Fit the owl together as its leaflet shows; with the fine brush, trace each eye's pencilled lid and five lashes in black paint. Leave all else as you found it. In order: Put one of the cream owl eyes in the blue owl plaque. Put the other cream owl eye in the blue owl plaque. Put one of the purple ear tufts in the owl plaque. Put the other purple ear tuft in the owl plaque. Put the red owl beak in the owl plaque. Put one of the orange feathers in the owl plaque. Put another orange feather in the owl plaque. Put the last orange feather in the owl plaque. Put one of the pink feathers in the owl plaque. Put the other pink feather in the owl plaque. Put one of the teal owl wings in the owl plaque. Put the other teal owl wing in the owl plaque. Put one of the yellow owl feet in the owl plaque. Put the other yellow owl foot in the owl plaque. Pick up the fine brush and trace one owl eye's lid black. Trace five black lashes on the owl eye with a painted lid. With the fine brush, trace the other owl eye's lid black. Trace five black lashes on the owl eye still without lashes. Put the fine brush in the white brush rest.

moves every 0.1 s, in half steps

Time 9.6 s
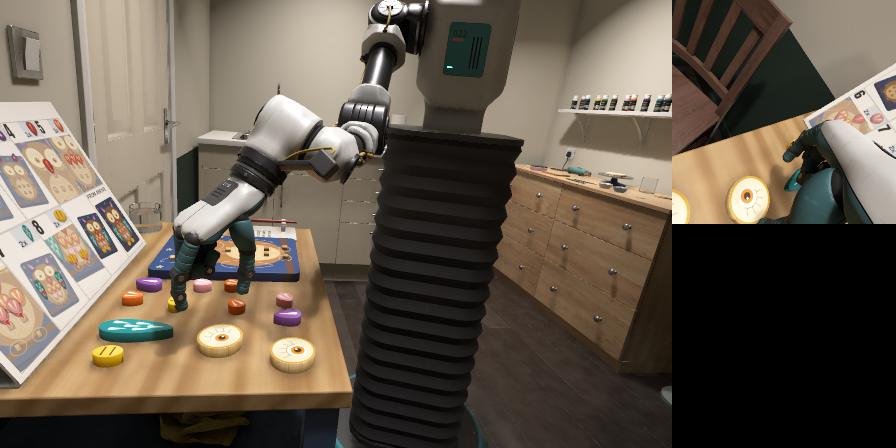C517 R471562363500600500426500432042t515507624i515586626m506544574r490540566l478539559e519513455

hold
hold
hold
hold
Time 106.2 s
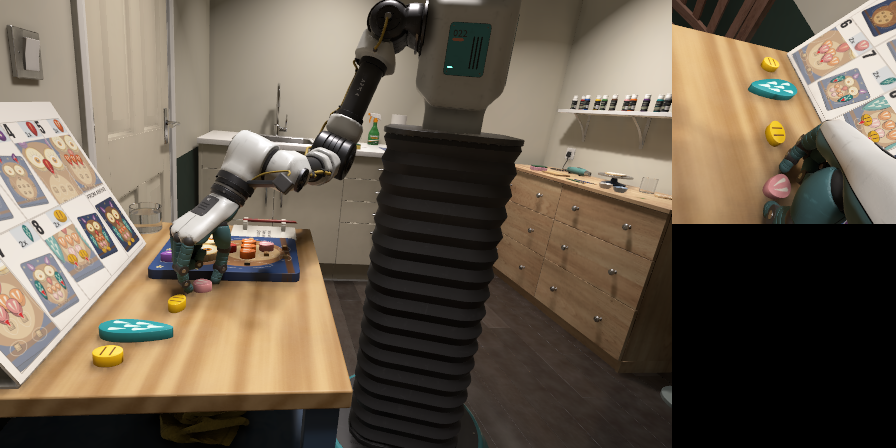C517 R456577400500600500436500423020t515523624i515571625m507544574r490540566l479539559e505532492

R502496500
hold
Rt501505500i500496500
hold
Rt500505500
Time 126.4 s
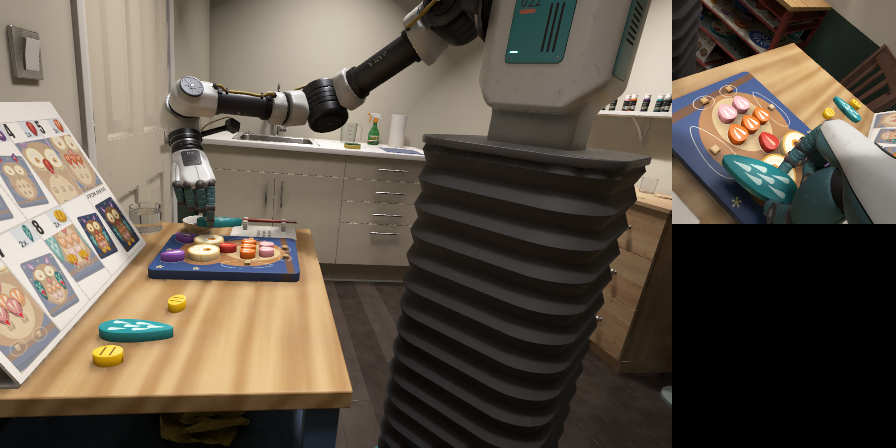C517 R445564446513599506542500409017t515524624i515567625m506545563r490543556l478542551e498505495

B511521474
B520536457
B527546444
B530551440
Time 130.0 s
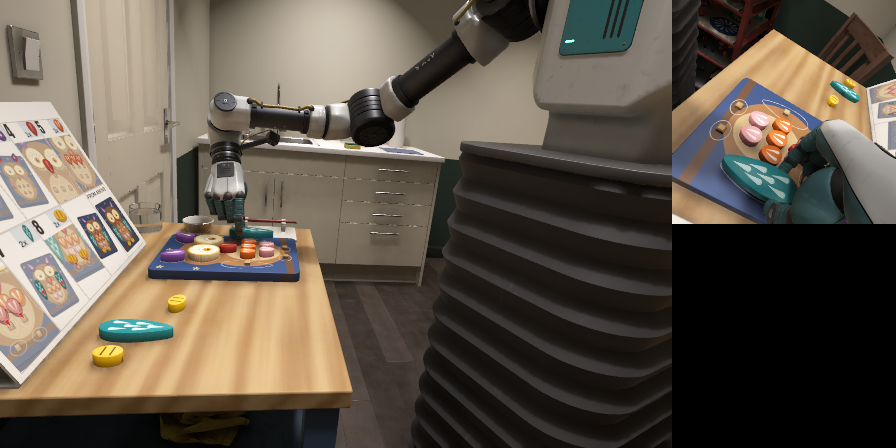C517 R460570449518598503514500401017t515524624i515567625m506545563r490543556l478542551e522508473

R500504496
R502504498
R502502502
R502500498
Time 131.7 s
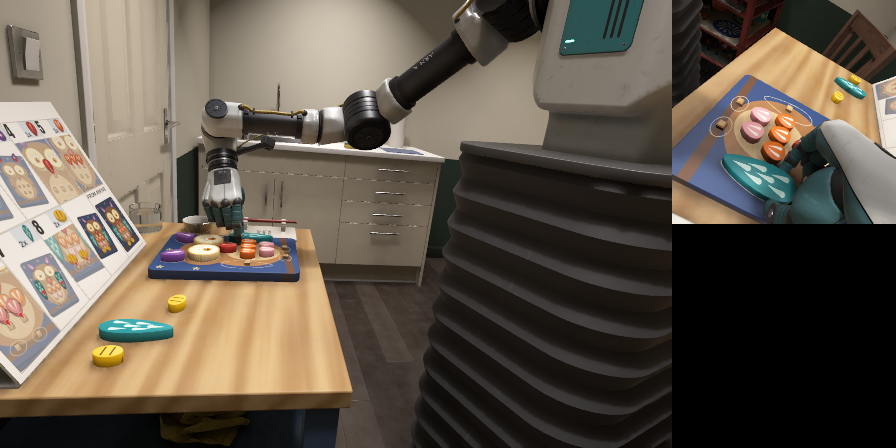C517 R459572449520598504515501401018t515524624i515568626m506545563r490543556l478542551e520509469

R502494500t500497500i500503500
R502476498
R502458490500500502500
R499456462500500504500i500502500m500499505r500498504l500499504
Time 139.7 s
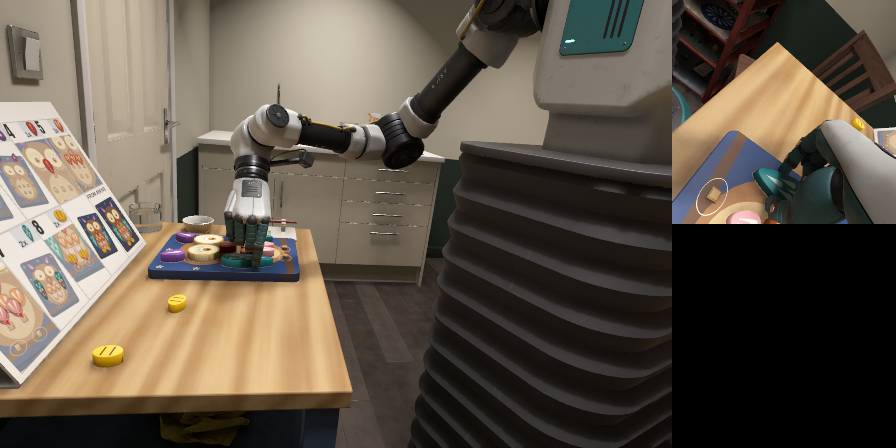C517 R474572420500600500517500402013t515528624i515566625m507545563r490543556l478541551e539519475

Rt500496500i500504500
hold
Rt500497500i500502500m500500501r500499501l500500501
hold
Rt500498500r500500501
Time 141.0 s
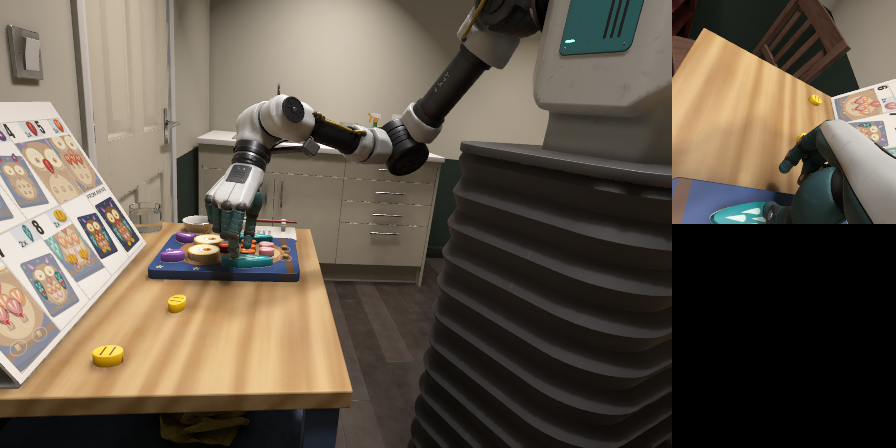C517 R468565411500600500474500403020t515522624i515571625m507544570r491542561l478539555e542523470

R467498447500566502500m500500502r499500502
R469498447500566500500m500500502r500500502l500500502
R469498447500566500500r500500502
R469498445502566500500m500500502r500500502
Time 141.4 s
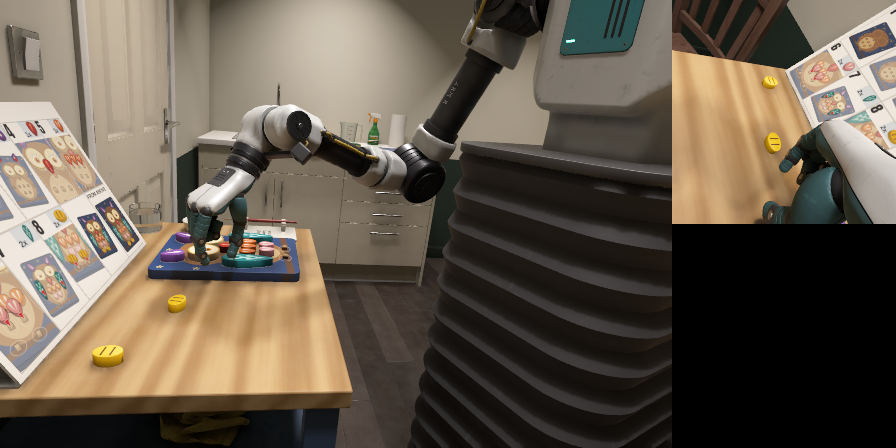C517 R462565401500600499438500422020t515522624i515571625m506544573r490541563l478539559e547533450

R469496447502566502500
R469498447502566502500r500499501
R469500449502566500500r500499501
R471504451502562500500
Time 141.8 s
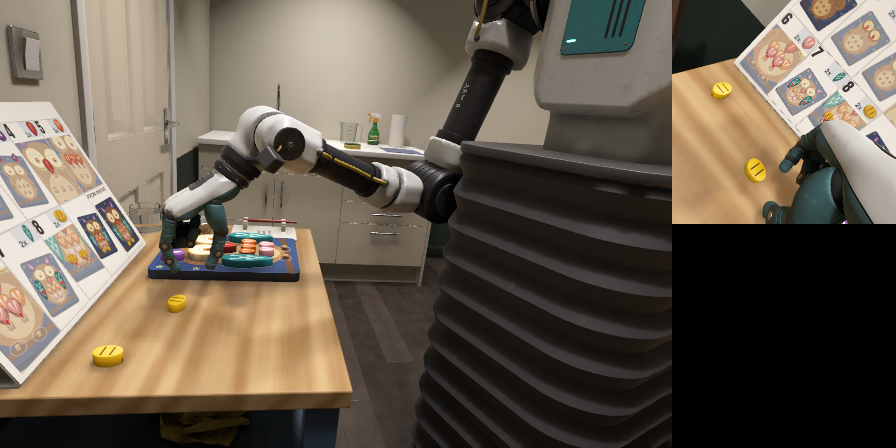C517 R455565390500600499407500463020t515522624i515571625m506543574r490541565l478539559e549536425

R479510461502548500500r500500501
R489518476500526502500r500500501
R496516492500510502500t500501500
R502508498
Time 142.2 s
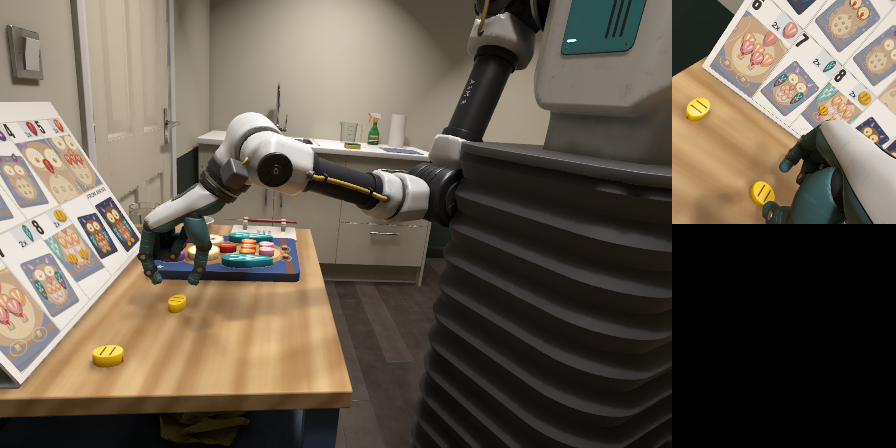C517 R451568384500600499401500485020t515522624i515571625m506543574r490540566l478539559e549535415

R504500500
hold
hold
R504516498
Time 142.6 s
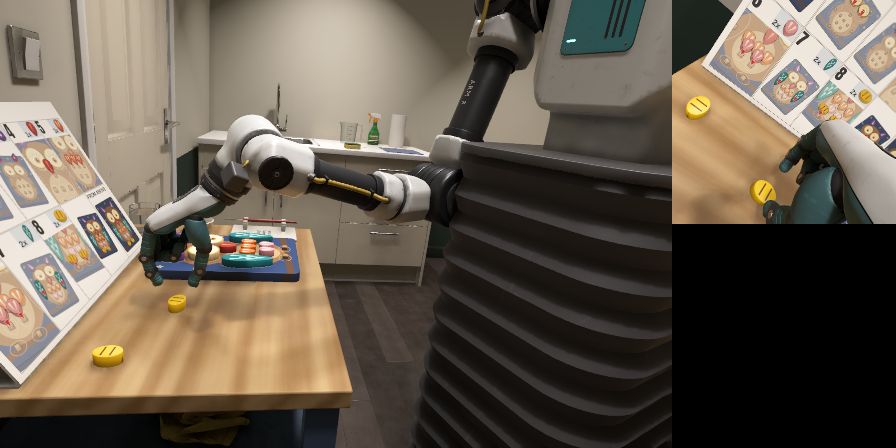C517 R452569384500600500401499485019t515523624i515571625m506543574r490540566l478539559e550535415

R504534498t500505499i501495499m500500499r500500499l501500499
R504540498t500499500i501500500m500500501r500499500l501500500
R502530498500502500500t500503500i500497500m500500499r500500499
R502516500t500507499i500493499m500500497r500500497l500500498
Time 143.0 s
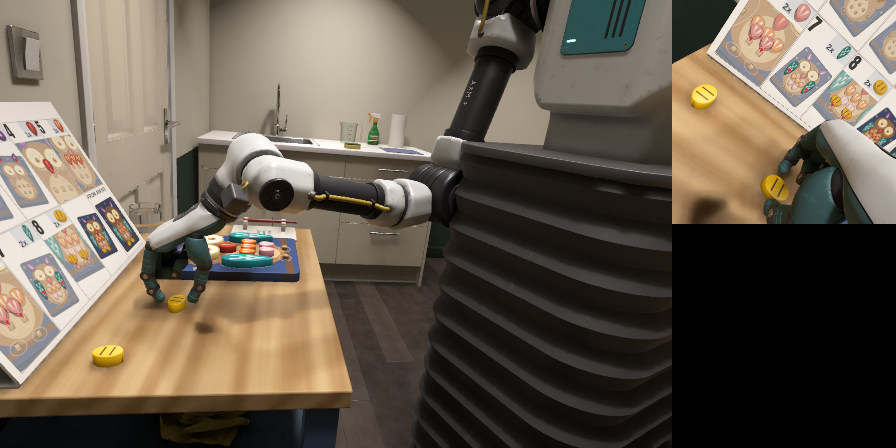C517 R452576384500600500401500486017t515524624i516570625m506543574r490540566l479539559e551535415

hold
R502498500t500497501i500503501m500500502r500500501l500500501
Rt500494501m500500502l500500502
Rt500493501i499505501m500500502
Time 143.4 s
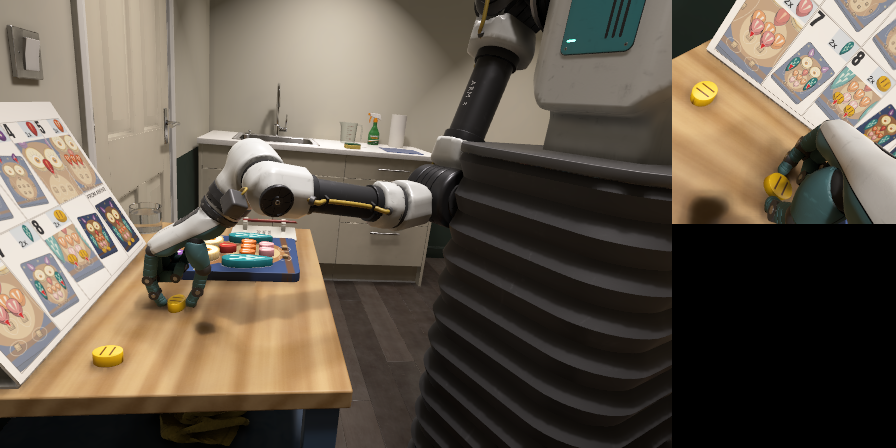C517 R452577384500600500401500486015t515526624i516569626m507543573r490540565l479539559e551535415

Rt500504500i500495500m500500501
Ri500494500
Rt500506500i500493500
Rt500505500i500494500
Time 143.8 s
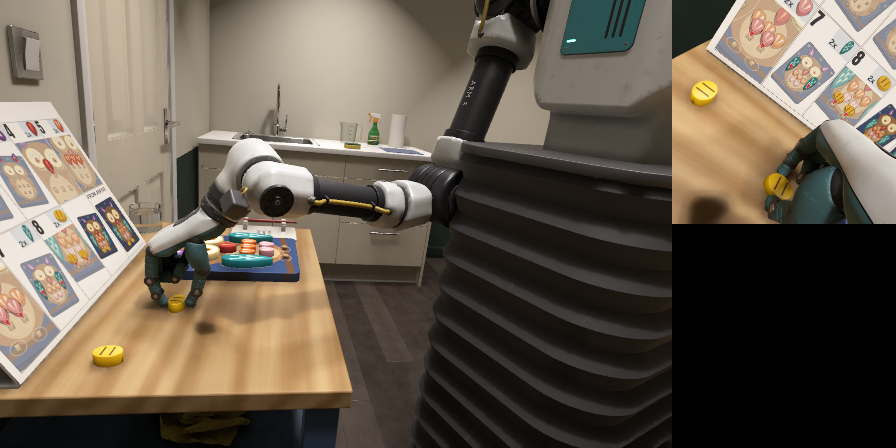C517 R452577384500600500401500486011t515528624i515565626m507543574r490540566l478539559e551535415

Rt500502499i500496499
Rt500506498i501493497m500500499r500500499l501500499
Rt501509497i502491497m500500497r500500497l501500497
Ri501492498
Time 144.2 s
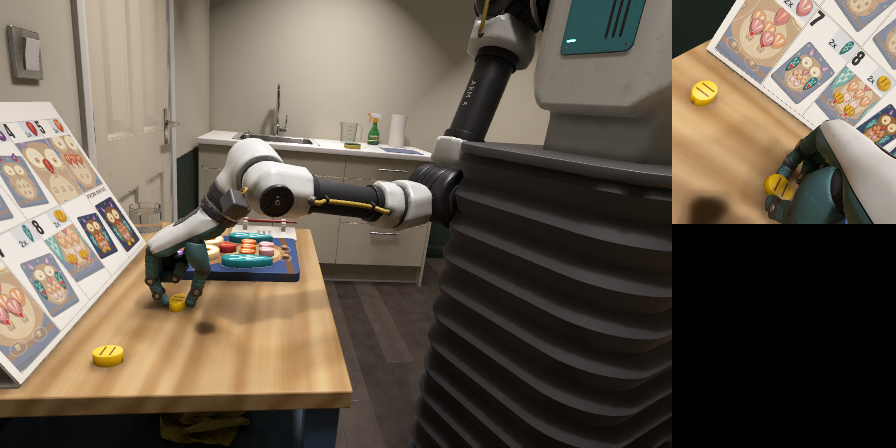C517 R452577384500600500401500486009t515529624i515563625m507543573r490540565l479539559e551535415

R504486498m500500497r500500497l501500497
R504464498m500500497r500500497
R508446506500498500500i501491497m500500497l500500498
R517438522m500500497r500500497l500500498
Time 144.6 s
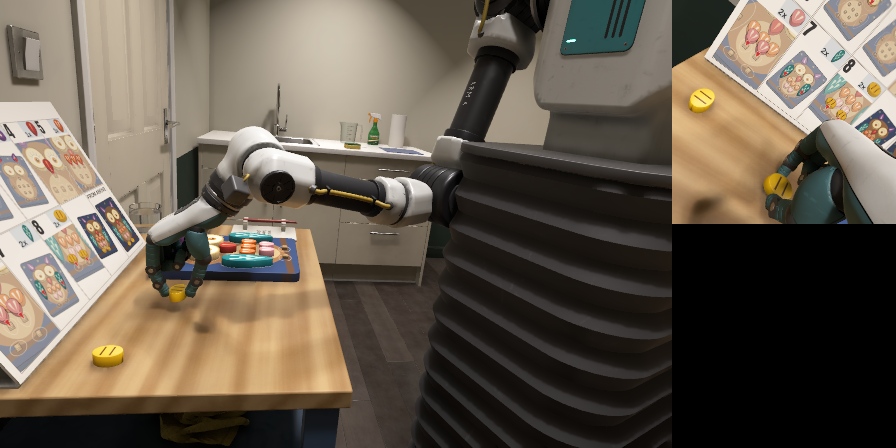C517 R452571384500600499401500486008t515530624i515563626m507543569r490540561l479539555e551535415

R535450545502494500500
R552472567502492500500t500508498i501492498m500500497r500501497l500501498
R562490582500490500500
R566496588500490500500m500500497l500501498
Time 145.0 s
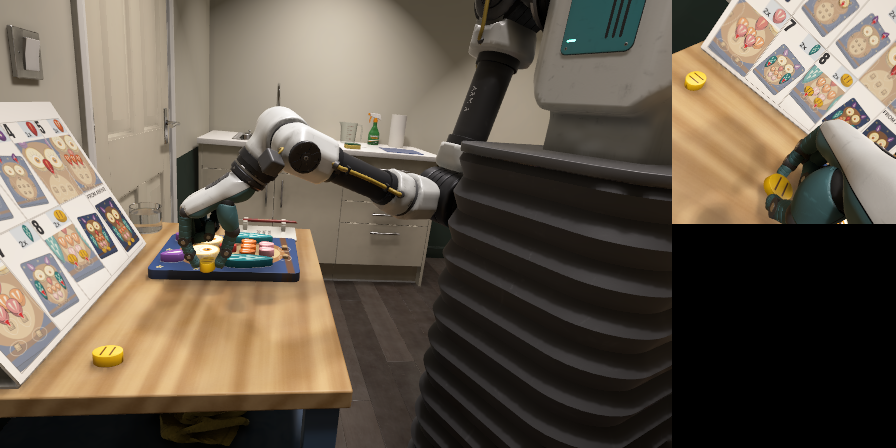C517 R460565395500600500402500482009t515529624i515563625m507544566r490540558l479540553e557538428

R564496586500490500500m500501498r500501499l500501499
R566498586500490498500
R564498586500490498500
R564498586500490500500m500501499r499501499l500501499
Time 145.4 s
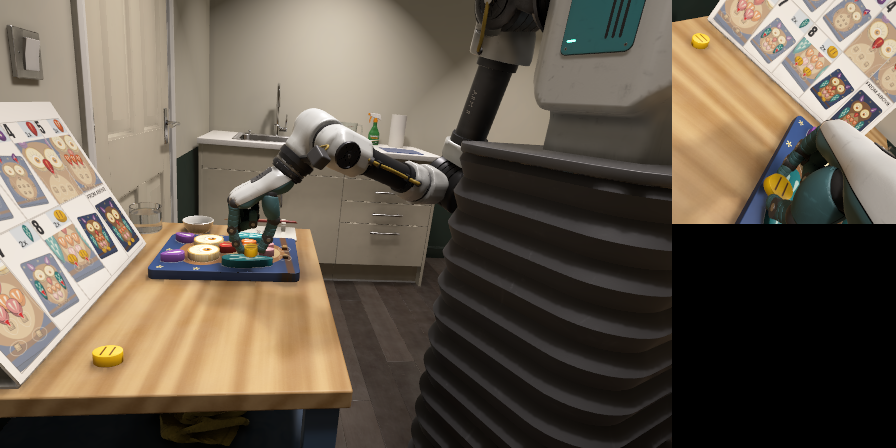C517 R474565415500600500403500474009t515529624i515563625m507544564r490541557l478541551e567535457

R560500580500492500500
R554502571500492500500
R541508551500494498500
R523516525500496498500
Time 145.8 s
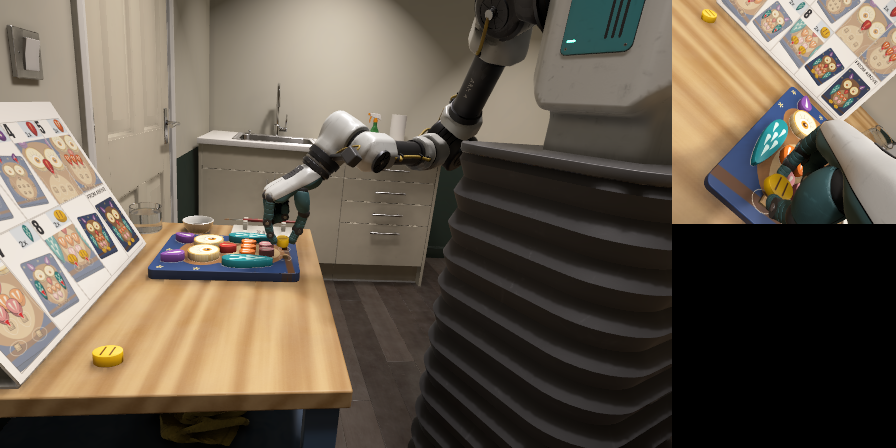C517 R484565429499600500405499469010t515529624i515563625m507545563r490542556l478542551e571516488

R506516504
hold
R498500496
hold
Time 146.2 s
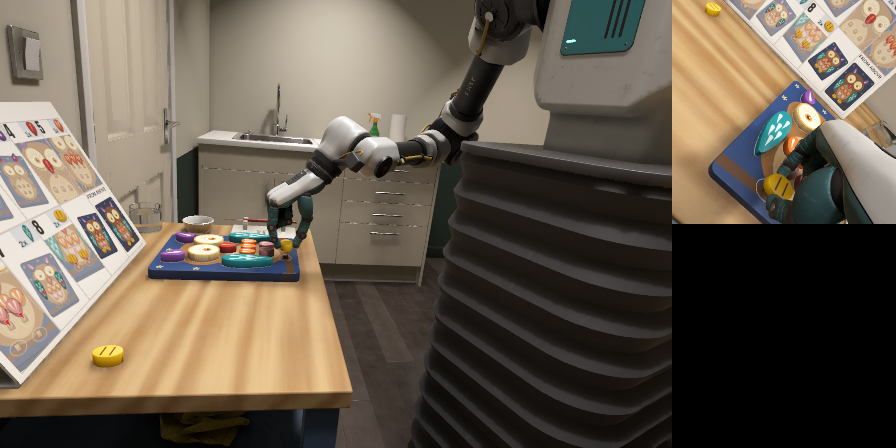C517 R486568431500600500405500468010t515529624i515563625m507545563r490542556l478542551e572516489

hold
hold
hold
R498500496
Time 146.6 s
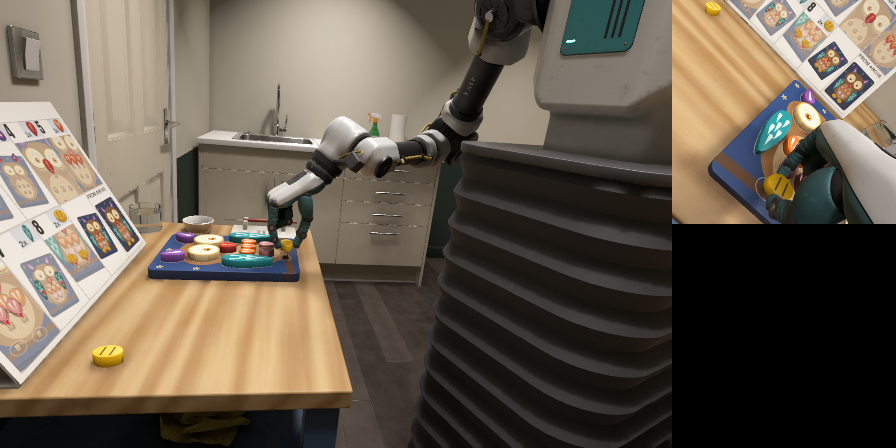C517 R486568432500600500405500468010t515529624i515563625m507545563r490542556l478542551e572515489

R496500496
hold
hold
hold
R500504496500502500500
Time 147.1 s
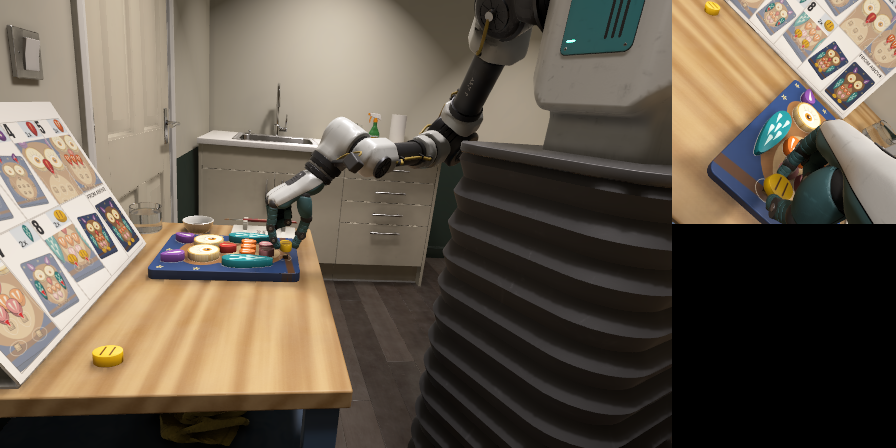C517 R485568431500600500405500468010t515529624i515563625m507545563r490542556l478542551e572516489

R500510494500506500500
R500512494
R498510494
R498508496
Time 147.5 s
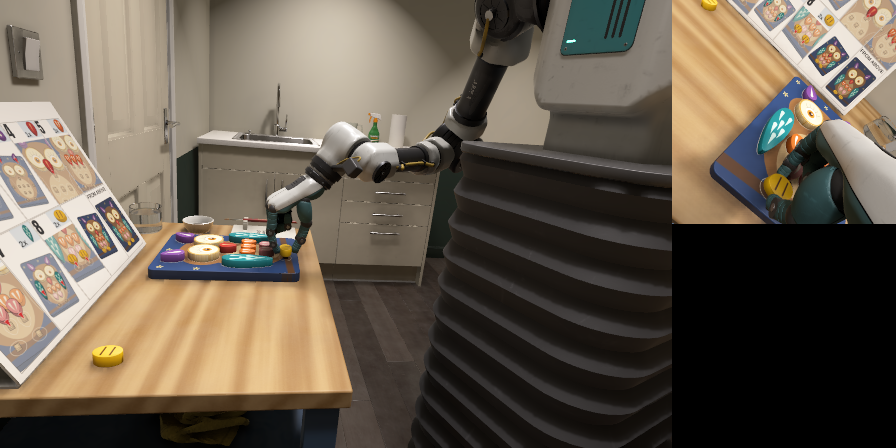C517 R486571431500600500404500471010t515529624i515563625m507545563r490542556l478542551e574519485

R500506498
R500504498
R500504498
R498502496
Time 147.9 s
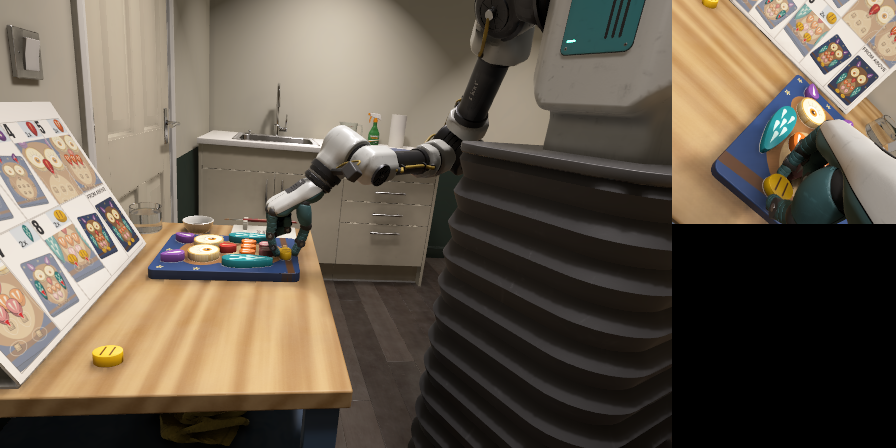C517 R486572431500600500404500471010t515529624i515563625m507545563r490542556l478542551e575520484

hold
hold
R500498498
hold
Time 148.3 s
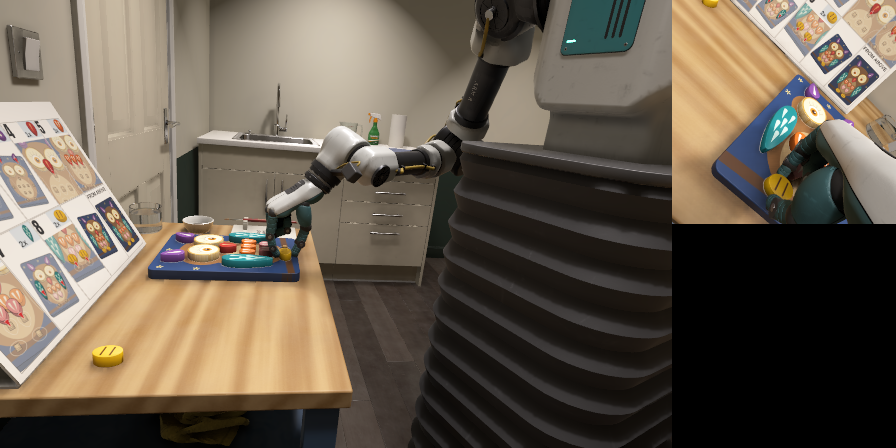C517 R486572431500600500404500471010t515529624i515563625m507545563r490542556l478542551e575520483

Rt501504499i501496499
Rt500499500i500499500
R502498498t500498500i500502500
Rt500496500i500504500
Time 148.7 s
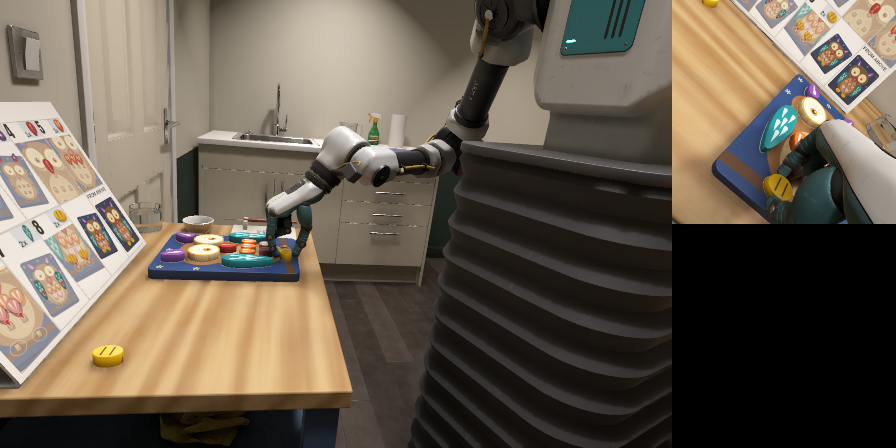C517 R486572431500600500404500471012t515528624i515564626m507545563r490542556l478542551e575520484

R500486496
R498464494t500499500
R487456476502492500500i500502500m500499505r500500503l500498503
R469468445502478500500t500500501m500498507r500499504l500499503
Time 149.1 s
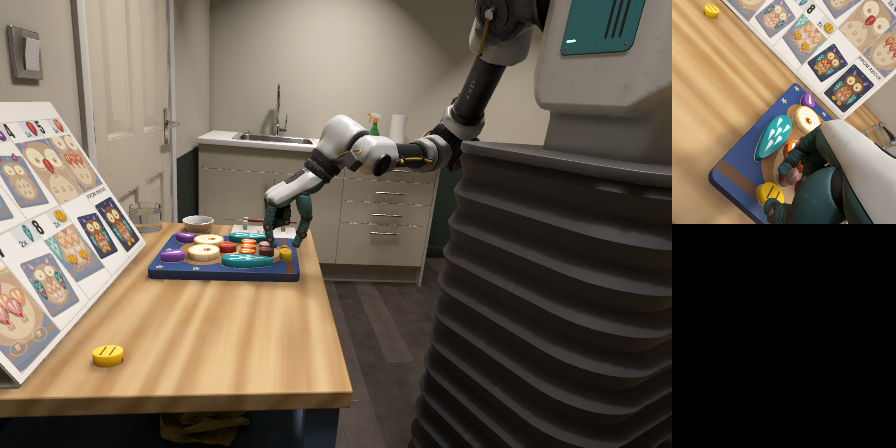C517 R484566428500600500405500467016t515526624i515568626m507544566r490542558l478541552e572519486

R454482417500464500500t500499500m499498507r500498507l501498506
R449492403500458500500m499500503l501499503
R447496399500456500500m500500502r500500504
R447498397500454500500m500500502r500500502l500500502
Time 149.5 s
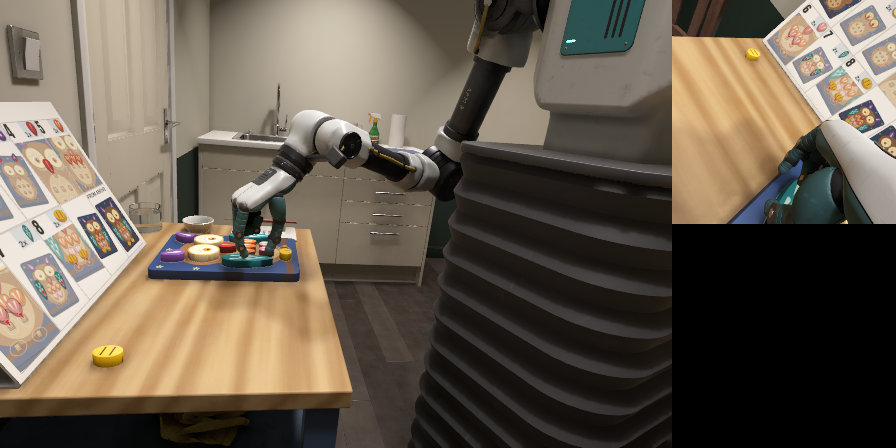C517 R474565409500600500419500441016t515525624i515569626m506543571r490540564l478540556e563532463

R447498399500454500500r500500502
R447498399500454500500m500500502r500500502
R449496399500456500500m500500502l501500501
R449496399500456502500l501500501
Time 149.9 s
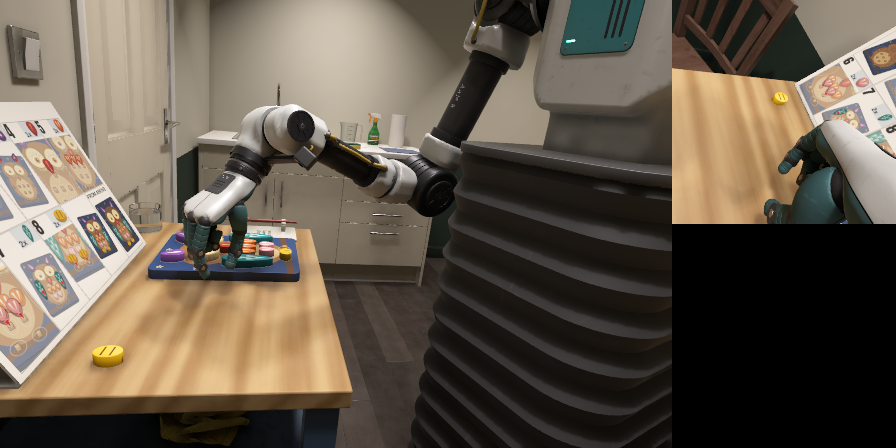C517 R463565388501600500442501419016t515525624i515569626m506543573r490540566l479540558e549536439

R449496399500454502500m500501502
R449496401500456502500m500501501l500499501
R447496399500456500500
R449498399500456500500
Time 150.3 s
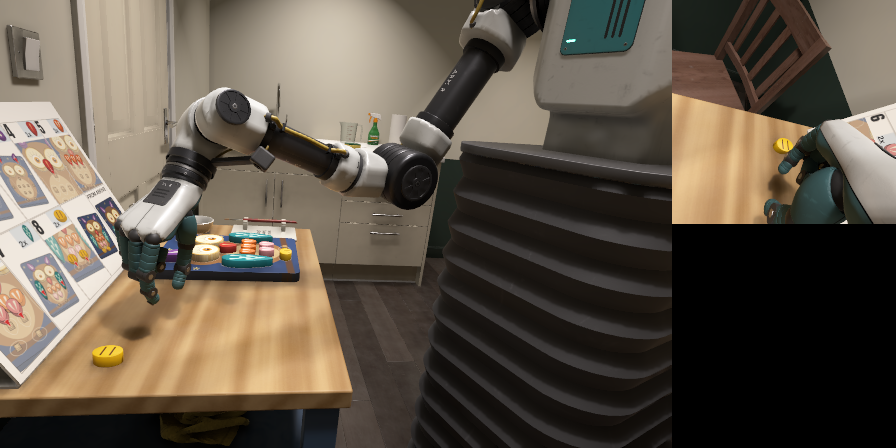C517 R452565368500600501470501405017t515525624i515569626m506544574r490540566l478539559e533529419

R453498405500458500500
R458500417500462502500
R470504437500470502500
R483514464500482502500
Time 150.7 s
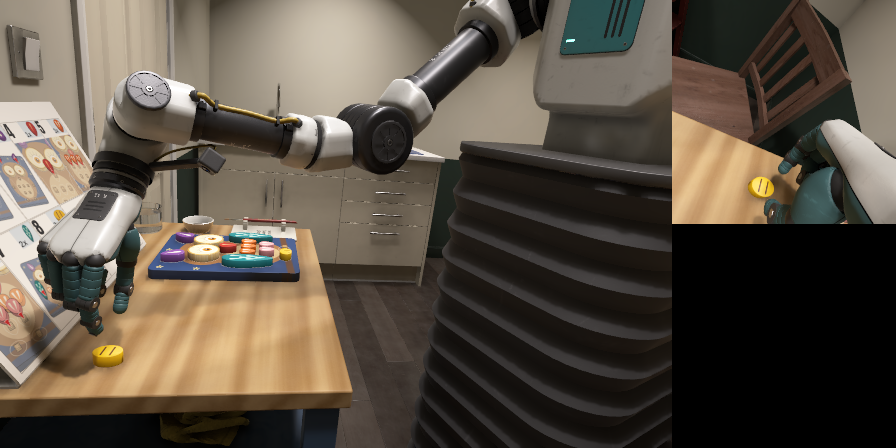C517 R444566352500600501494501400017t515525624i515569626m506544574r490540566l478539560e518514404

R496518486
R502512498
hold
hold
hold
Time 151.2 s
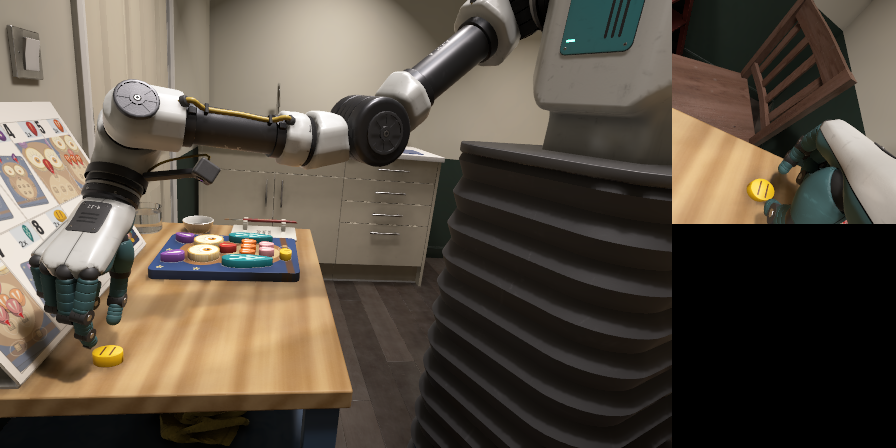C517 R444569351500600500495500400017t515525624i515569626m506544574r490540566l478539560e516511402

hold
R504496500
R508496502
hold
hold
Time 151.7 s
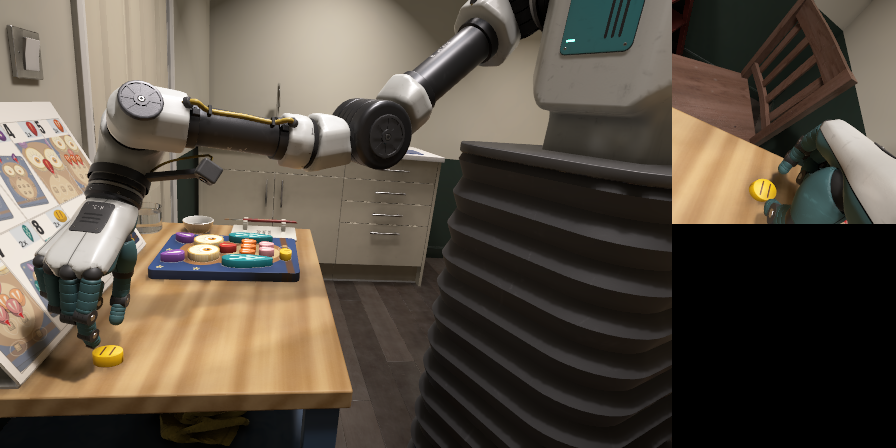C517 R444569352500600500495500400017t515525624i515569626m506544574r490540566l478539560e517512402

hold
R502514498500502500500t500499501i499501500
R504532498500506500500
R504536498i500501500
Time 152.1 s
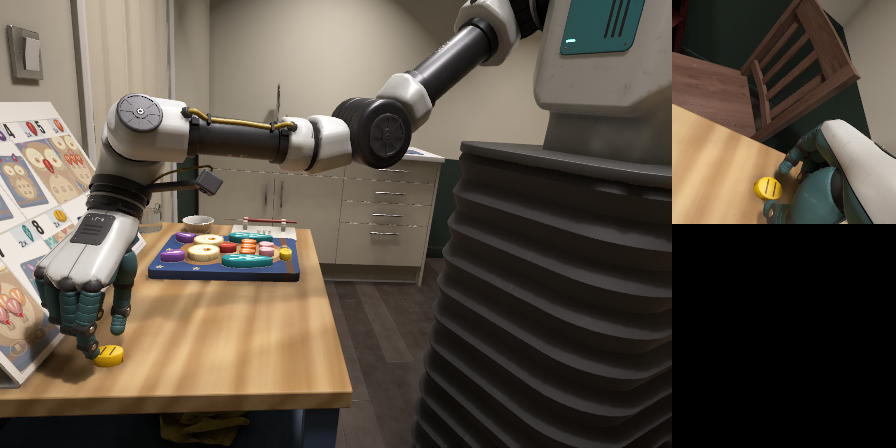C517 R444572351500600500493500400018t515524625i515570626m506544574r490540566l478539560e517512402

R504528500
R502512500
R504504500
hold
hold
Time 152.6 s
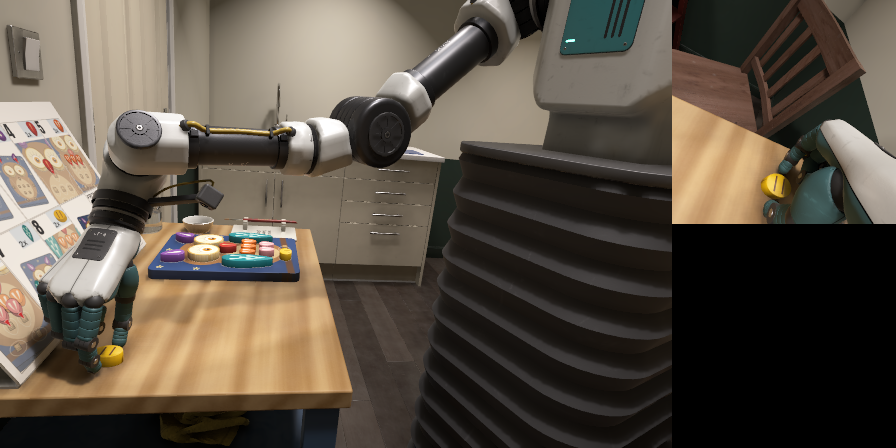C517 R445577351500600500492500400018t515524625i515570626m506544574r490540566l478539560e516511402

Rt501507500i500494500
hold
Rt500507500i500494500
Rt500506500i500494500
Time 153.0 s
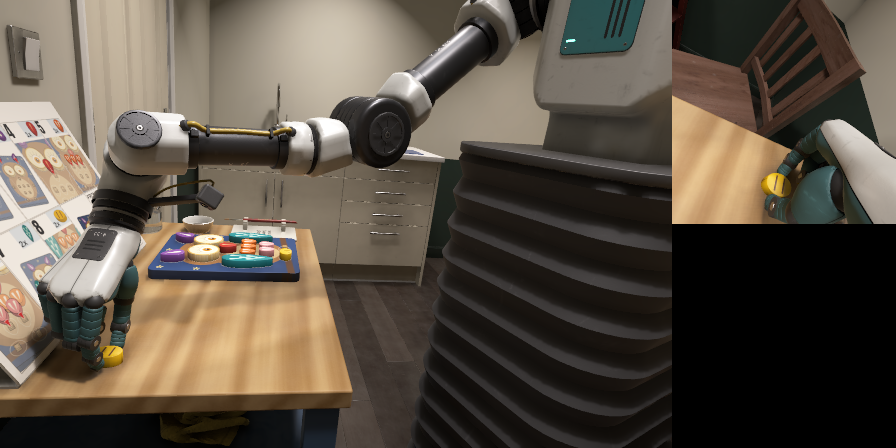C517 R445577351500600500492500400010t515530625i515565626m506544574r490540566l478539560e516511402

Rt500504499i500496499
Rt501508497i501492497m500500498r500500498l501501498
Rt501510497i502490497m500500497r500500497
Rt501511497i502490497m500500497r500500497l501501497
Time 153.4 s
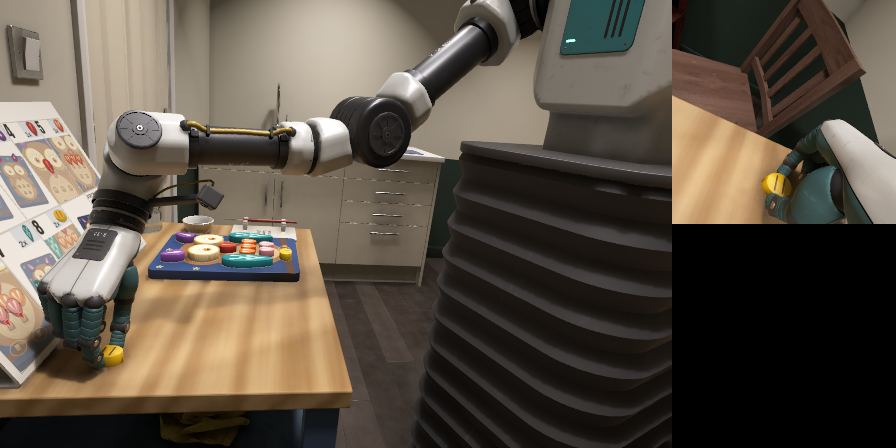C517 R445577351500600500492500400008t515530625i515564625m506544573r490540565l479539558e516511402

R502484500m500500497r500500497
R502460500m500500497r500500497l500500498
R508444510500506500500m500500497r500500497l500500498
R517442530500516500500
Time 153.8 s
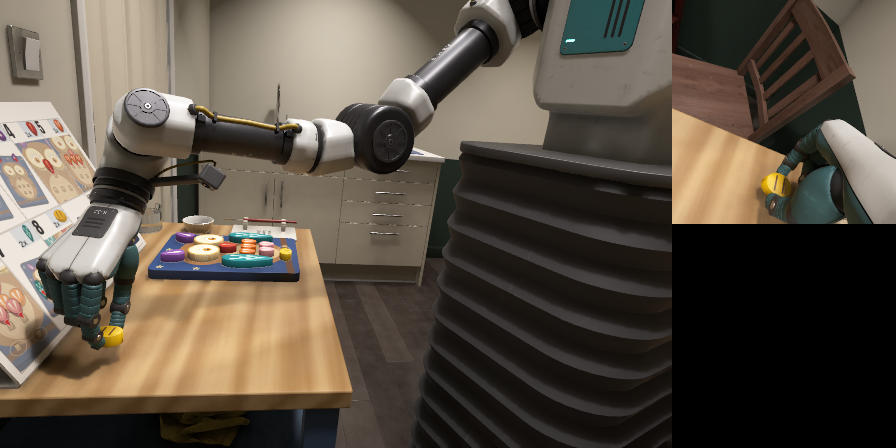C517 R445569353500600500490500401008t515530625i516564625m507544568r490540561l479540555e518514403

R528454557500526500500m500500497r500501497l500501498
R538472581500538500500
R545490597500546500500m500500497r500501497l500501498
R549498607500552498500
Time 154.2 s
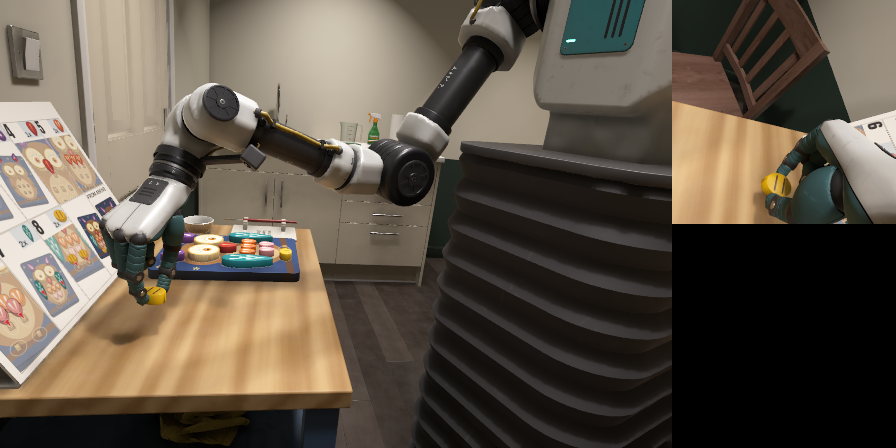C517 R452565370499600500463500407008t515531625i516564625m507544565r490541558l478541552e531527416

R549498607500552500500m500501497r500501498l500501498
R549498605500550500500
R549500603500550500500
R549500603500550498500
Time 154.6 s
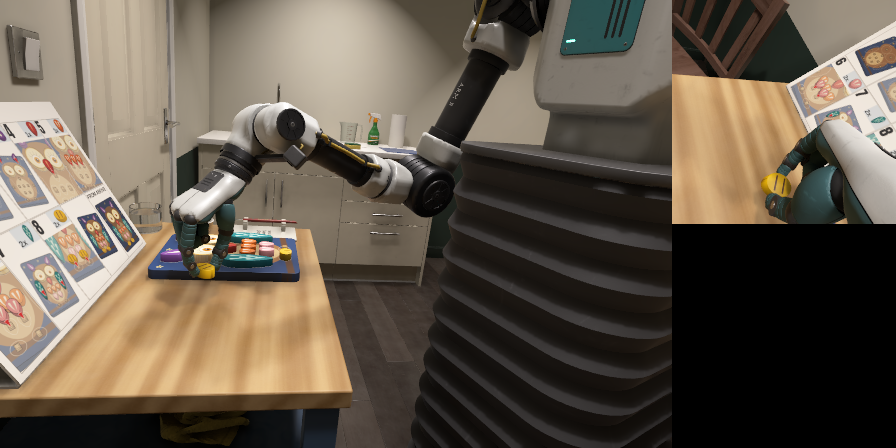C517 R462565392499600500432499426009t515531625i516564625m507545563r490542556l478542551e547535436

R549498605500552498500
R547498603500550500500
R547498603500550500500
R547498603500550500500
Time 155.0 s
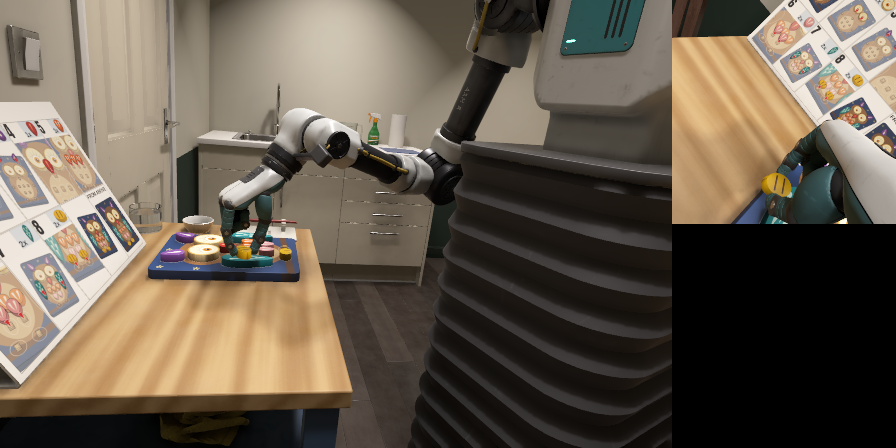C517 R470565411500600500413499450009t515531625i516564625m507545563r490542556l478542551e560534459

R547498603500552500500
R547500603500552498500
R545500601500550498500
R541500595502546500500
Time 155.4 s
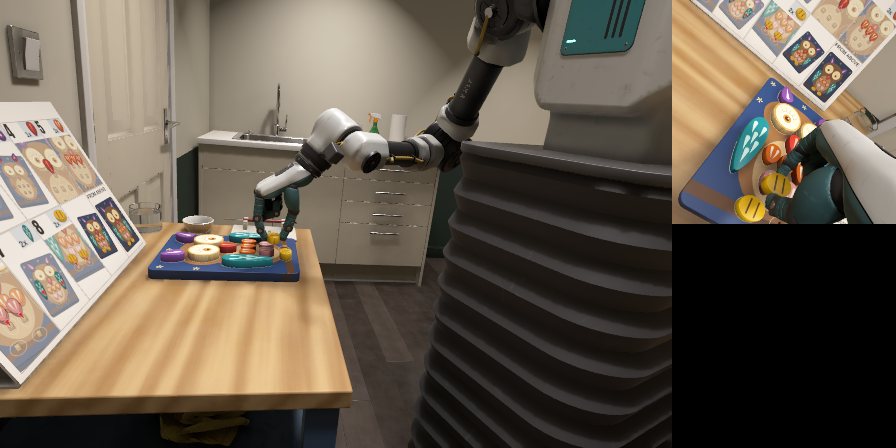C517 R481565435500600500401500488009t515531625i516564625m507545563r490542556l478542551e568519485

R534504575500538500500
R519512543500524500500
R508516516
R500512500
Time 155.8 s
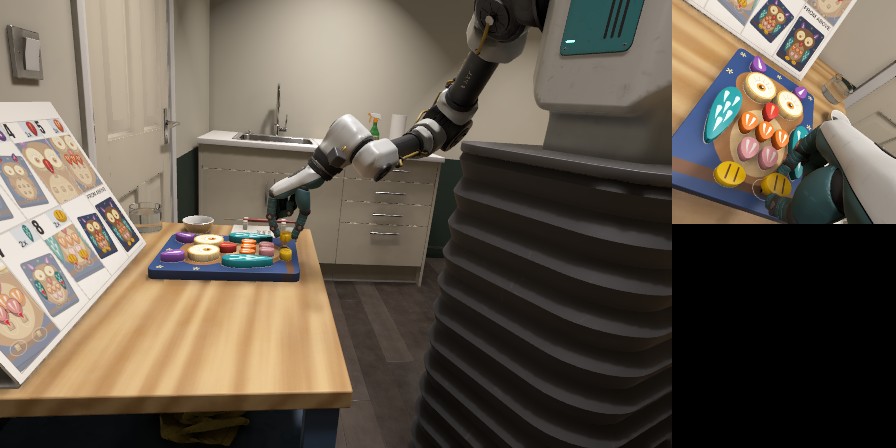C517 R484567444499600500400499502009t515531625i516564625m507545563r490542556l478542551e570508496

hold
hold
R500498498
hold
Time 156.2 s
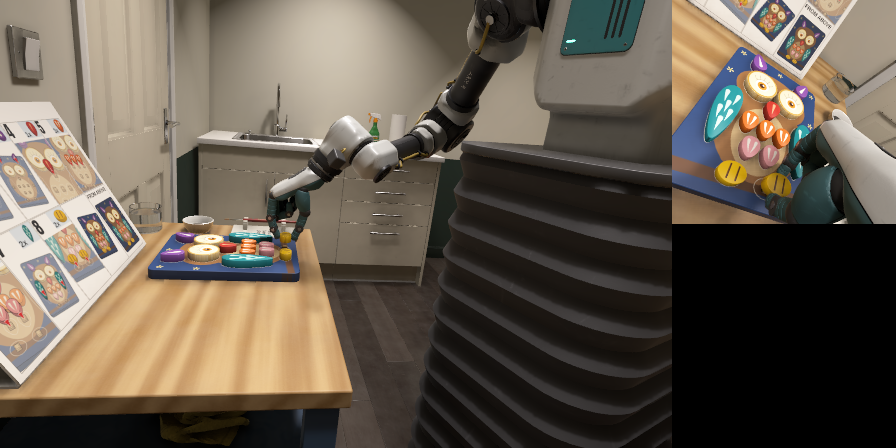C517 R484568444500600500400500502009t515531625i516564625m507545563r490542556l478542551e570509495

hold
R498504496
R498510496500498500500
R498514498
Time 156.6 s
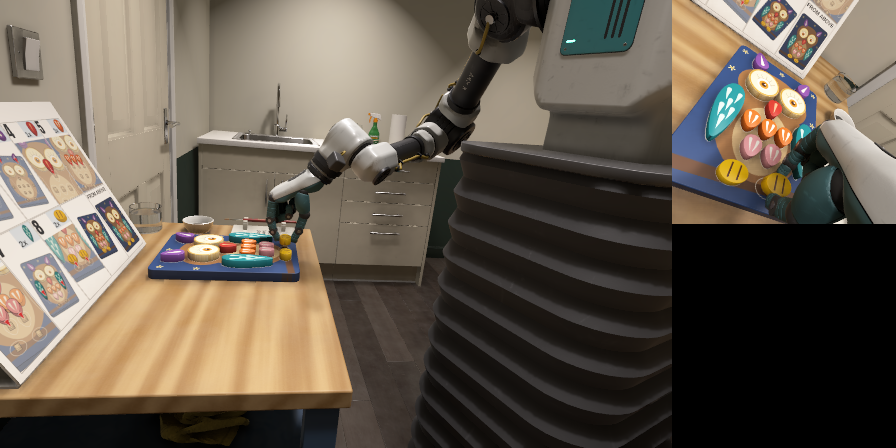C517 R484569444500600500400500501009t515531625i516564625m507545563r490542556l478542551e571510494

R500512498
R500508498
R500506496
R498506496
